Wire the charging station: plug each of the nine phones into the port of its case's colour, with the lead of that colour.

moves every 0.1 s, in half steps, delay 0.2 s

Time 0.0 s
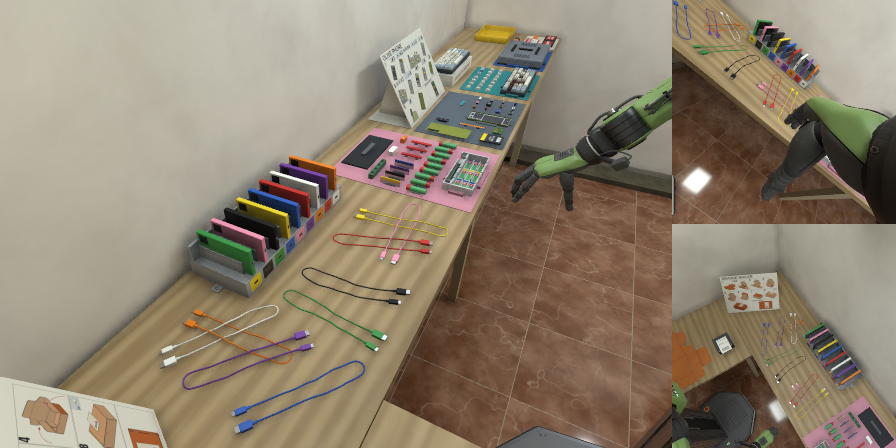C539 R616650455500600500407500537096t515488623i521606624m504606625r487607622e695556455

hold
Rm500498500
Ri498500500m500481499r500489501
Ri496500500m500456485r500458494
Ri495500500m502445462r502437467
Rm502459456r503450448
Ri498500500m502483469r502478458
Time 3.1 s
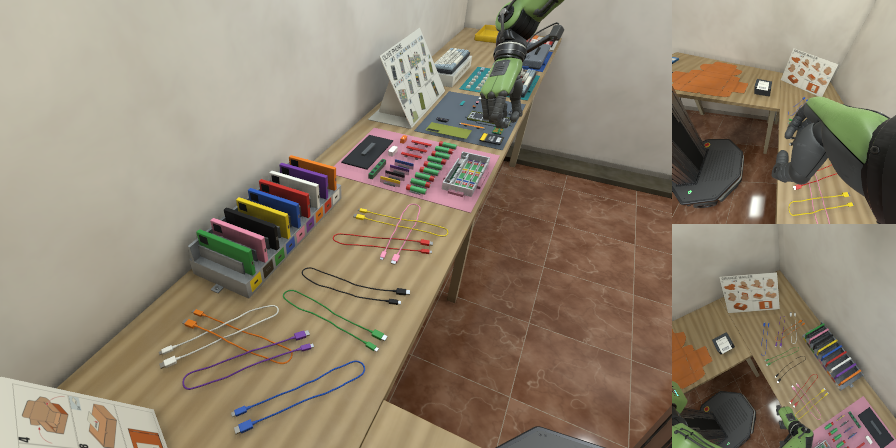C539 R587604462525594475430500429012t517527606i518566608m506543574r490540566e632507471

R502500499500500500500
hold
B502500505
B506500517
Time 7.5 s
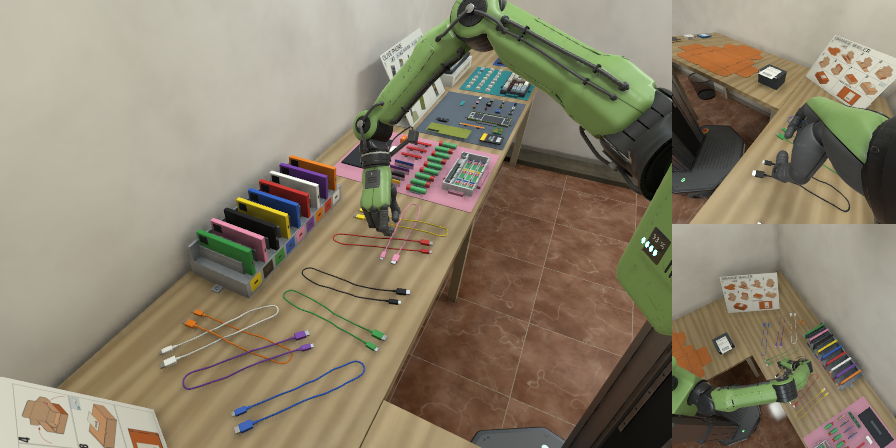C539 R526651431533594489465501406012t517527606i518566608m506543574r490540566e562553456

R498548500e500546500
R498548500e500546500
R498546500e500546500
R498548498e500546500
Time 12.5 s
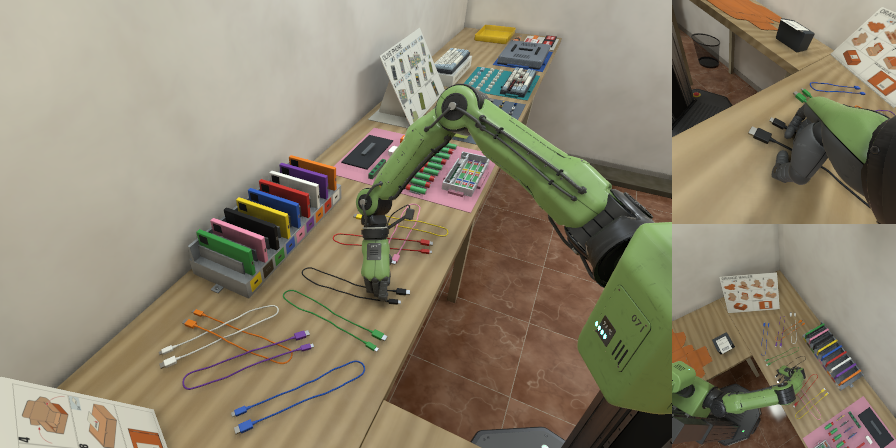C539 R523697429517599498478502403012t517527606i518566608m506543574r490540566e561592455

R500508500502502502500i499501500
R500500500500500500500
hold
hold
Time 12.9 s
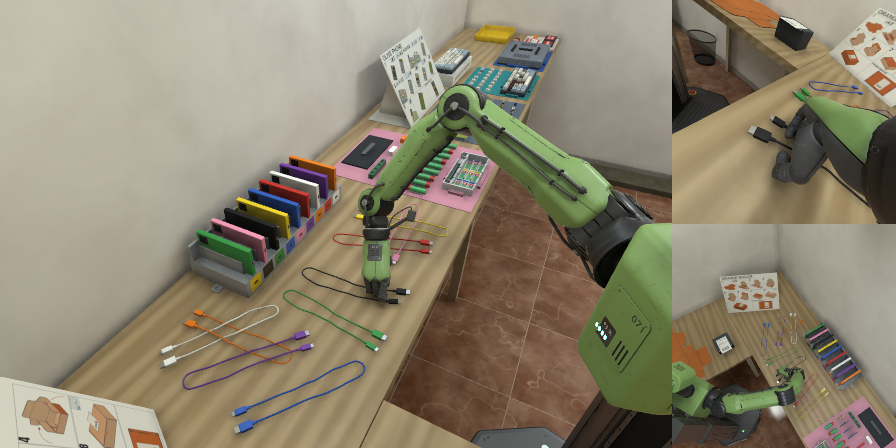C539 R523697429515599498477501403012t517527606i517566607m506543574r490540566e561593456

Ri499501500
hold
hold
hold
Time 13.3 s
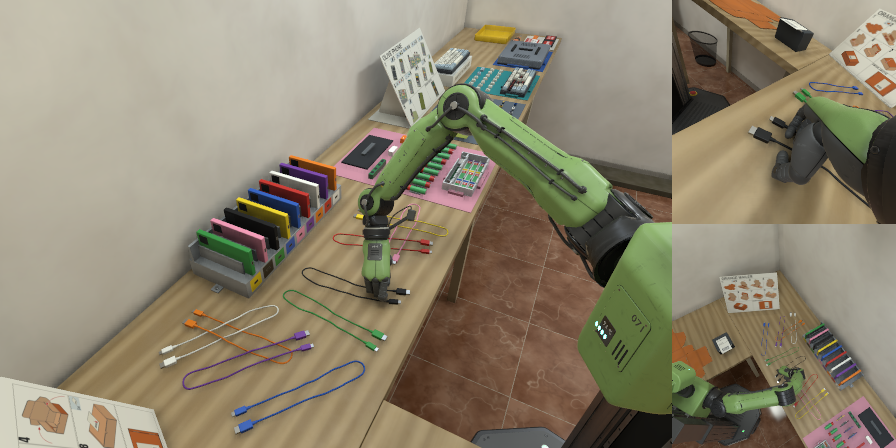C539 R523697429516599497477501403013t517527606i517567608m506543574r490540566e561593456

hold
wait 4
R504494498498500492500
R508488498498498486500
R516488498496496480500i500499500
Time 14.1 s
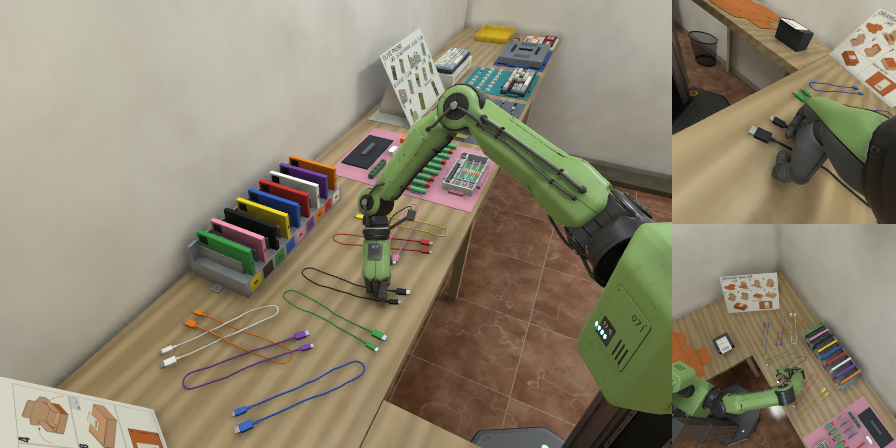C539 R524697429518598497477501403013t517527606i517567608m506543574r490540566e561593456

R524494500494496480500
R528498500494496480500
R526500500496496482500
R522500498496496486500
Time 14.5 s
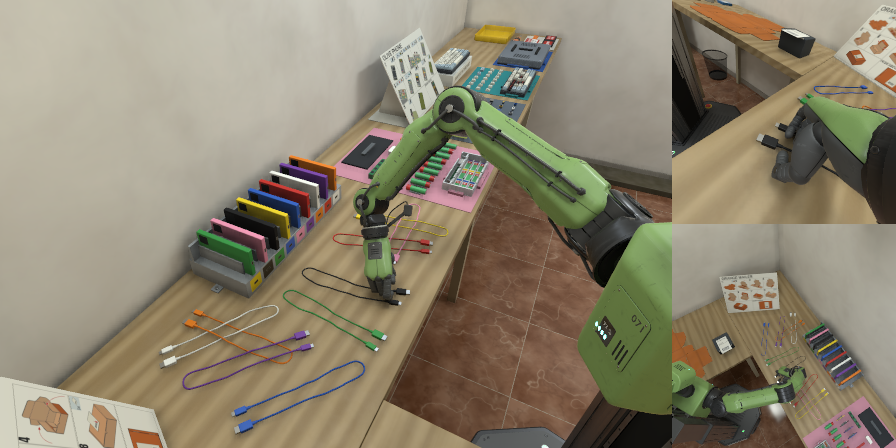C539 R529695428531595494480500402013t517527606i517567608m506543574r490540566e558593454

R516502498498498490500
R510506500
R504508500
R502504504
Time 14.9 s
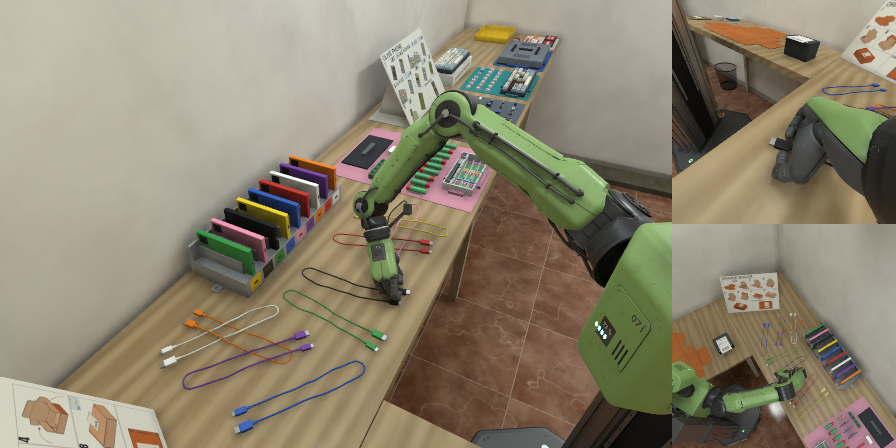C539 R532696428538592493482500402013t517527606i517567608m506543574r490540566e557595453

R500502508
R502502510500500498500
R502504510
hold
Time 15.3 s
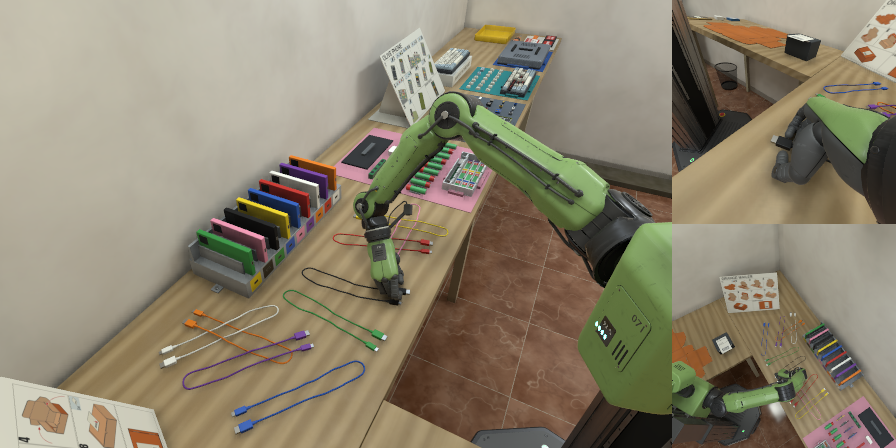C539 R533696429539592493482500402013t517527606i517567608m506543574r490540566e557595453

R500504502
R500504500500500502500
R500508500500500504500
R500506500500500504500
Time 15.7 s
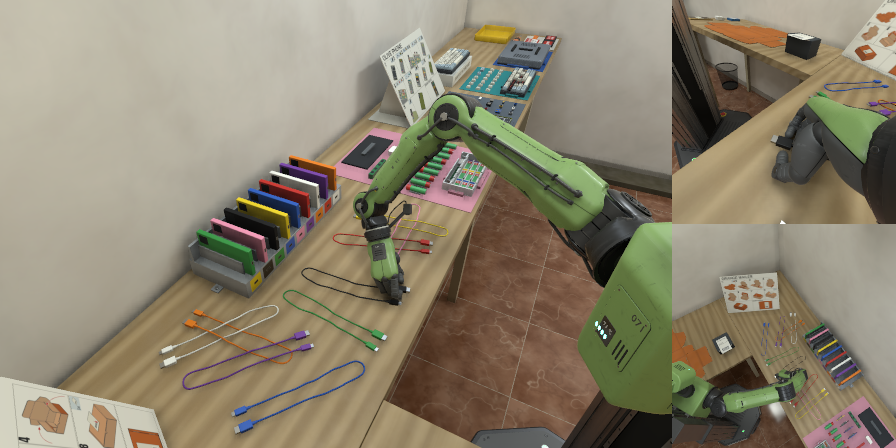C539 R533697430539592493482500402013t517527606i517567608m506543574r490540566e557596454

hold
hold
Rt500505501i501496501
R502506500
Ri500495500
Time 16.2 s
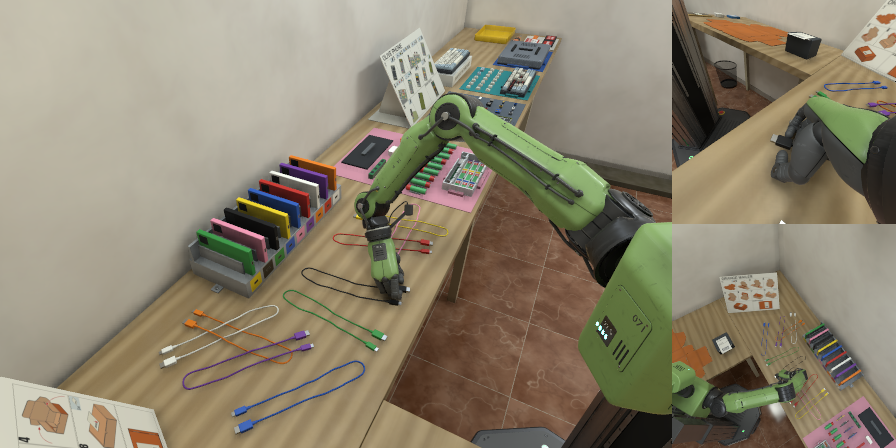C539 R533697430537593493482500402012t518527606i517566607m506543574r490540566e557596454

R502506500500500500500i500495500
hold
Rt499502500
Rt499502499i500497499r500500499
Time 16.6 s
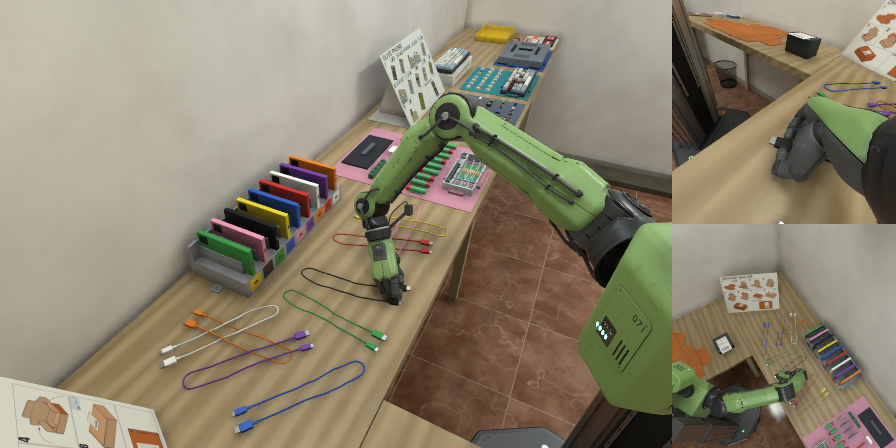C539 R533697430537593493482500402006t519531606i518561607m506543574r490540566e557596454

Rt500511494i502489494m500500498r500500497
R502504502t501519490i504482489m500500497
R502500502500500498500m500500497r500500497
R502496502500500496500m500500497r500500497
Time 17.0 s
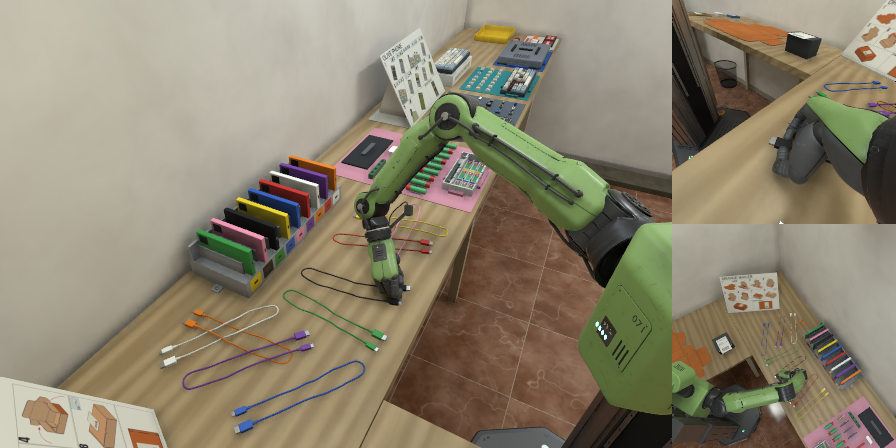C539 R533697430537593493482500402004t519533606i518560607m506544572r490540564e557596454

R502490500500500492500t501516492i503484491m500500497
R500480500498500490500t501512493i503487493m500500497r500500497
R500470500498500486500t500508496i501491496m500500497
R500464500496502484500t500504498i499495497m500500497r500501497
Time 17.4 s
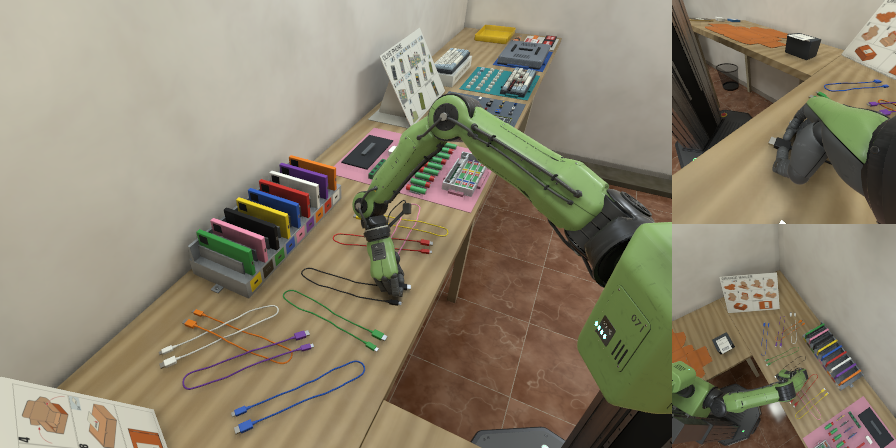C539 R533694430542590492482500402003t519533606i522559608m506544568r490540560e556596453

R500466500498502486500t500503499m500500497r500501497
R500478500498500492500t500502499i500496498m500500497
R500492498500500496500m500501498r500501499
Rt500501499m500501500r500501500
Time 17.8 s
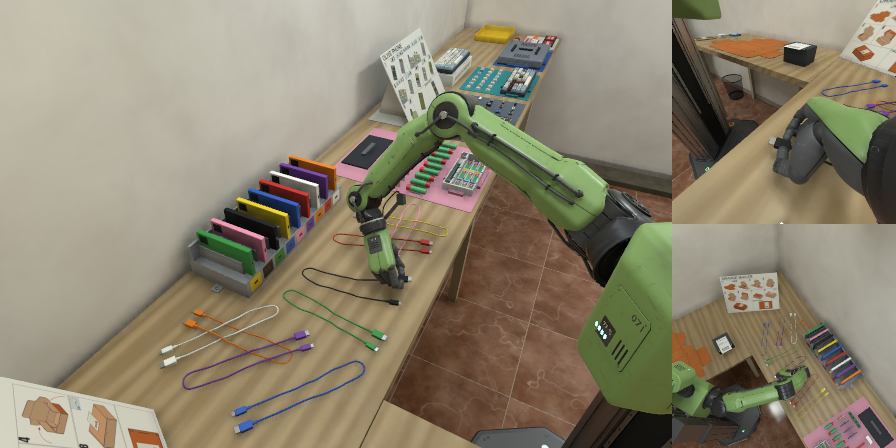C539 R533689430549586490481499402004t519533606i518560608m506544564r490541557e556594452

R500500500i501497498r500501501
Rt500502499i501496498m500500502r500500502
Rt500505497i501493496r500500501
Rt500507496i501492495m501500500
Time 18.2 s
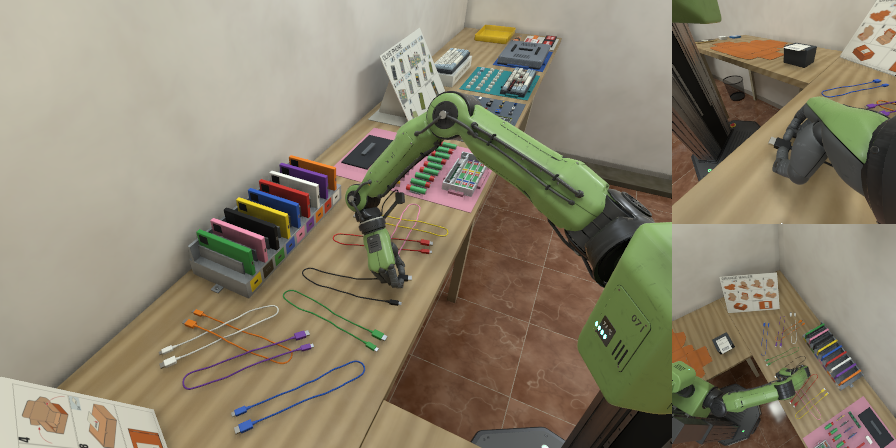C539 R533689430550586490481500402004t519533606i519560608m506544565r490542558e555594452

Rm500500498r500501498
Rt500508496i502490495
hold
Rm500501499r500500499
hold
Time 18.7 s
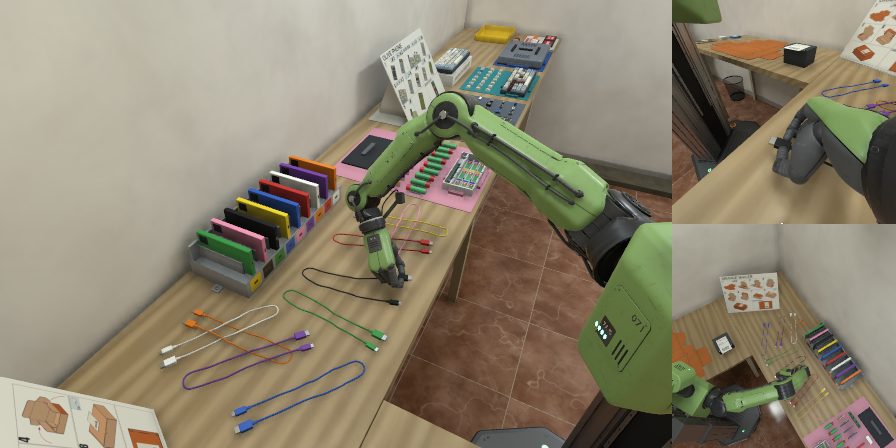C539 R533689430550586490481500402004t519533606i518559608m506544564r490543556e555594452

R500492500e500494500
R500480500e500482500
R502468500e500468500
R502456498e500458500
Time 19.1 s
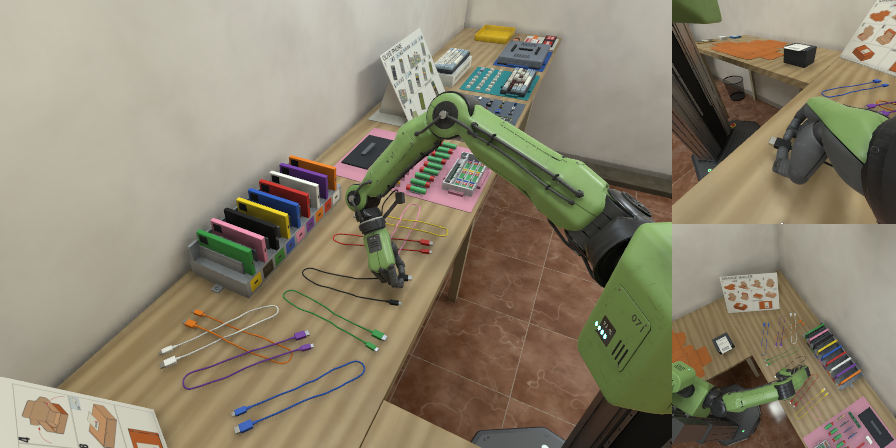C539 R533688430550586490481500402005t519533606i518559608m506545563r490543556e555592452

R502446498e502450502
R500440500e504450502
R500442500e502450502
R502450500e500454500
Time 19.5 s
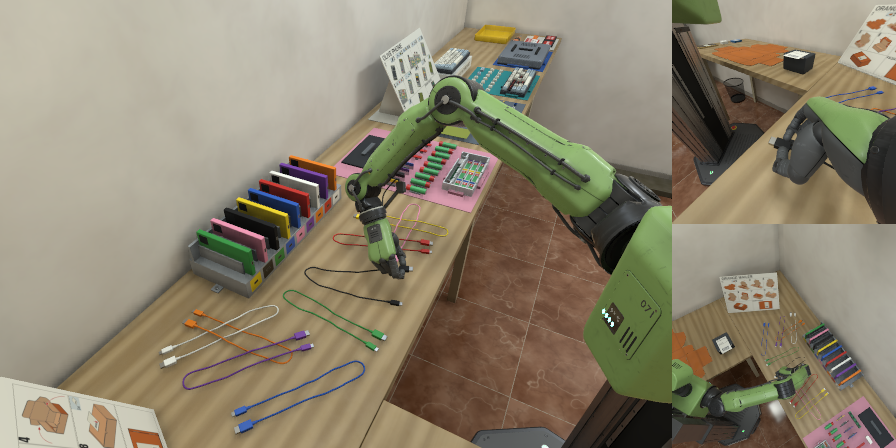C539 R533678430550586490481499402005t519533606i518559608m506545563r490543556e556582452

R504452500e500454500
R502450500e500454500
R502450500e502454500
R502452500e500454500
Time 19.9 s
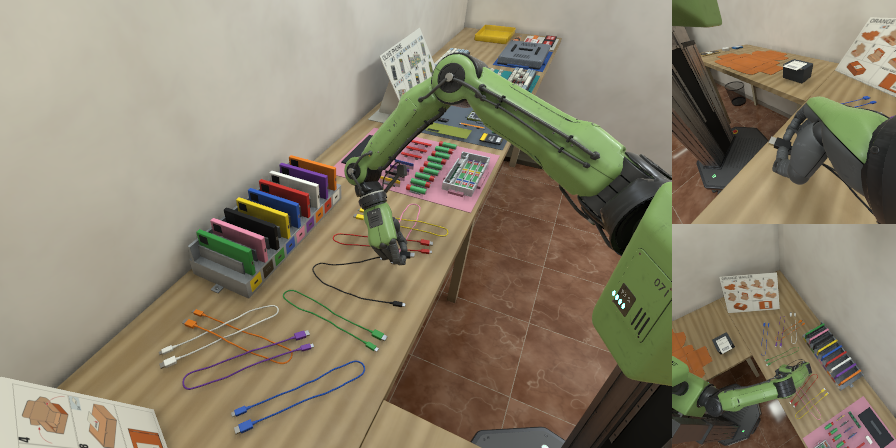C539 R533667430550586490481499402005t519533606i518559608m506545563r490543556e556572452

R502452500e500454500
R502452500e500454500
R502456500e500454500
R502464500e498458500
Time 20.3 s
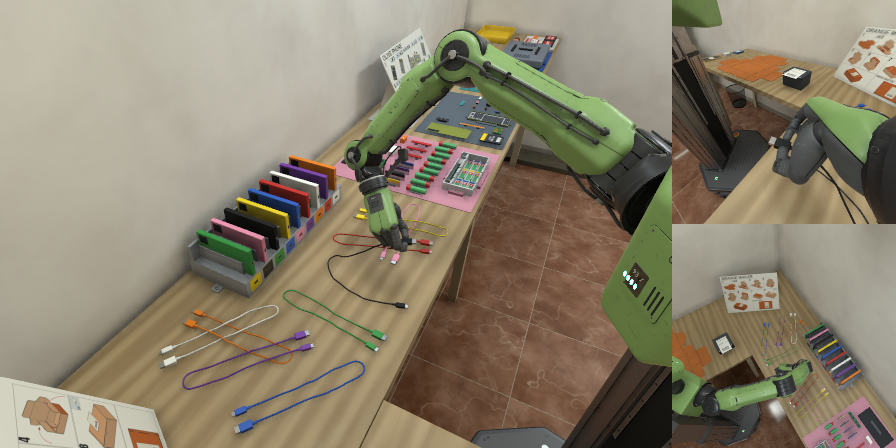C539 R533657430550586490481499402005t519533606i518559608m506545563r490543556e556562452

R502476500e498472500
hold
hold
hold
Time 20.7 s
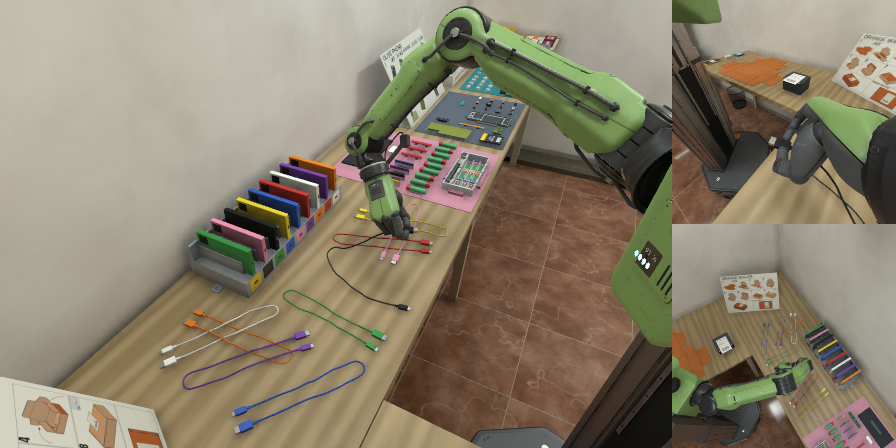C539 R533651430550586490481500402005t519533606i518559608m506545563r490543556e555556452

hold
hold
B502500506
B507500520
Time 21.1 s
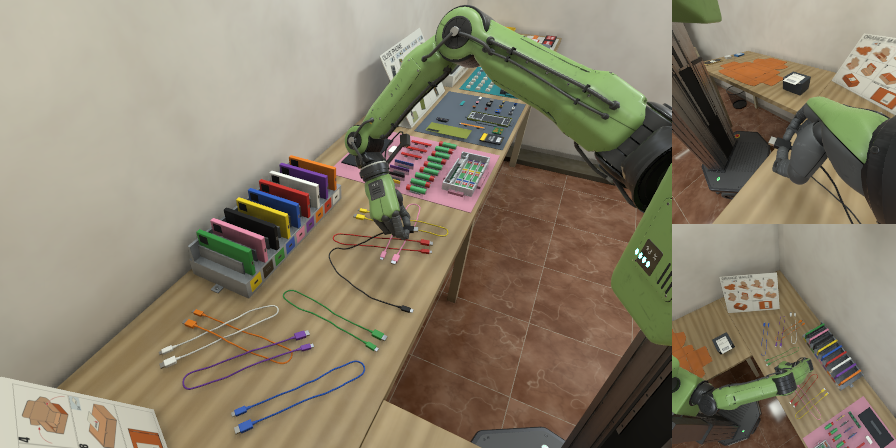C539 R533651430550586490481500402005t519533606i518559608m506545563r490543556e555556452

R498498498 B513500538
B518501555
B521501567
R496500496500498500500 B524502574
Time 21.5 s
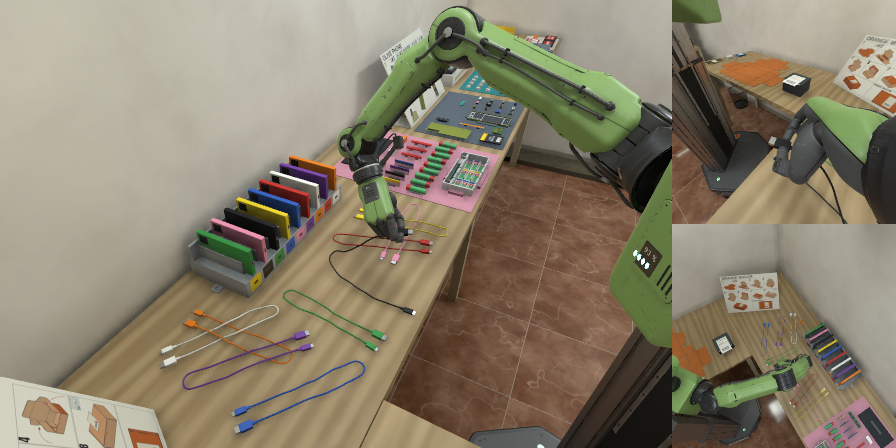C539 R525651424550586493487500401005t519533606i518559608m506545563r490543556e542556445

B525502576
B524502574
B521502567
B518501556
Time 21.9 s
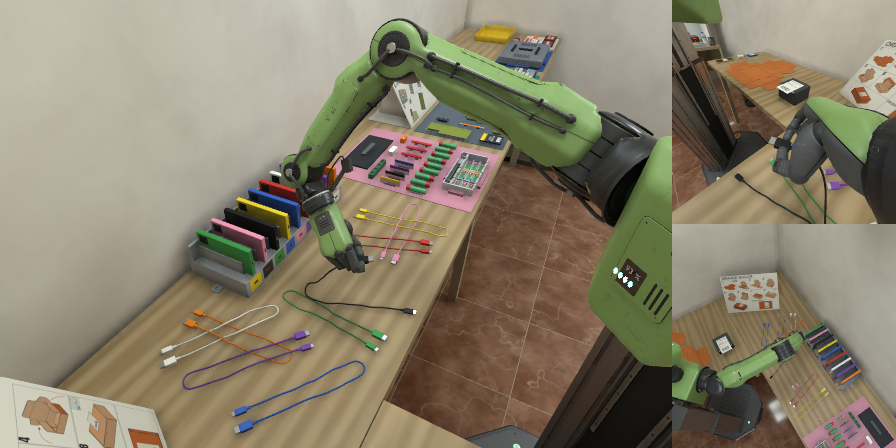C539 R502651400550586504508500400005t519533606i518559608m506545563r490543556e514556424

B513501540
B508501522
R503498503
hold
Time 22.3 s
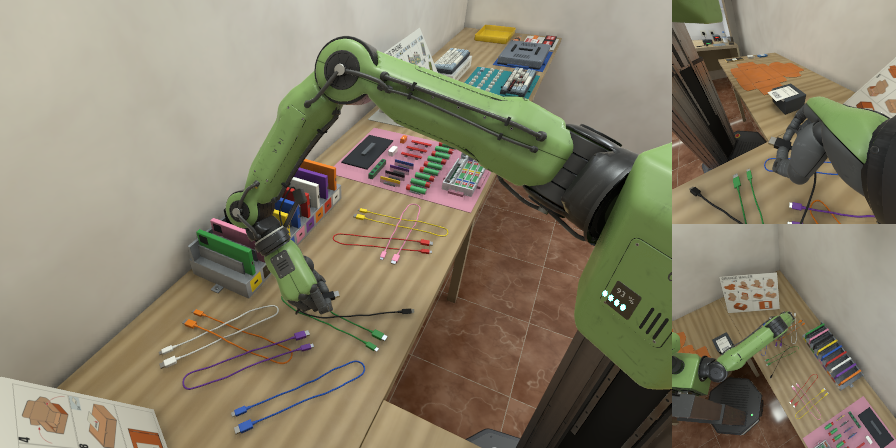C539 R489651380549586511523500403005t519533606i518559608m506545563r490543556e500556408

R503500503500502500500
hold
hold
hold
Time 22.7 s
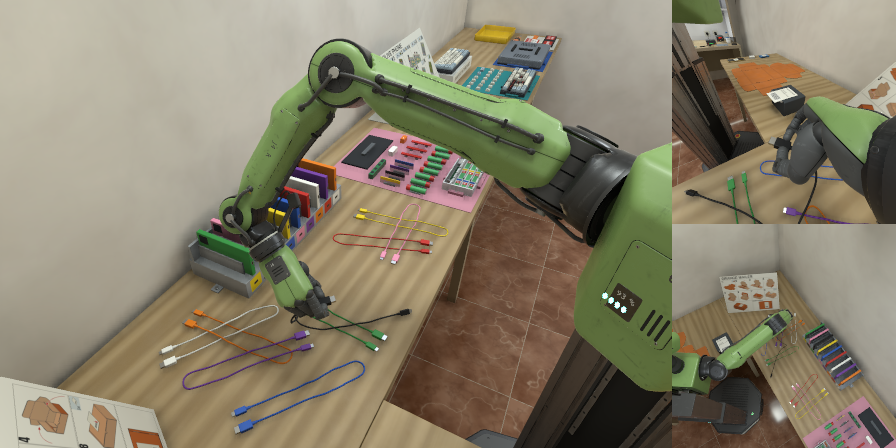C539 R489651380550586511522500403005t519533606i518559608m506545563r490543556e500556409

hold
hold
hold
hold
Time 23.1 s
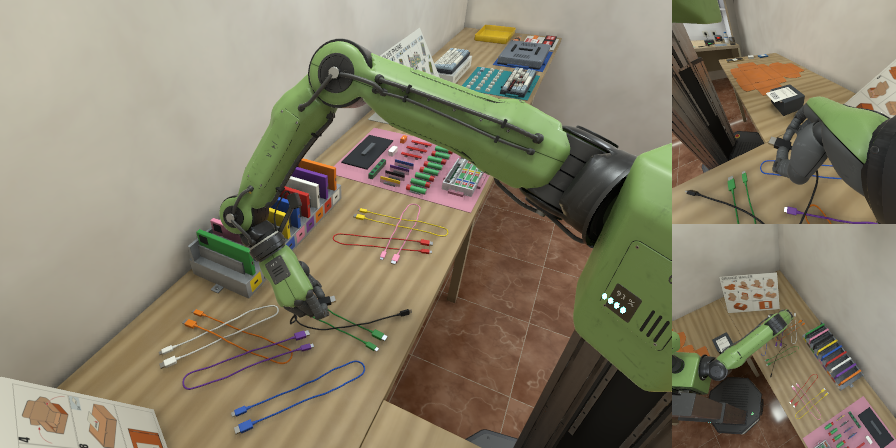C539 R489651380550586511522500402005t519533606i518559608m506545563r490543556e500556409

hold
E486499
E459499
E425497
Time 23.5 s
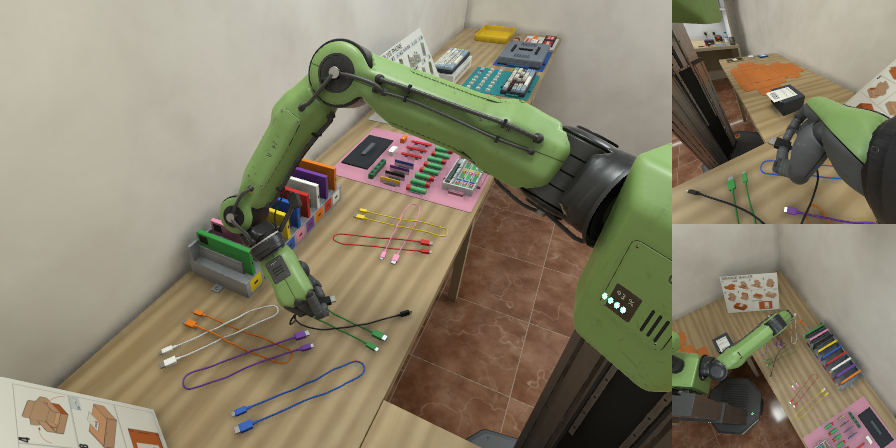C539 R489651380550586511522500402005t519533606i518559608m506545563r490543556e500556409

E395496
E379495
E381496
E401497
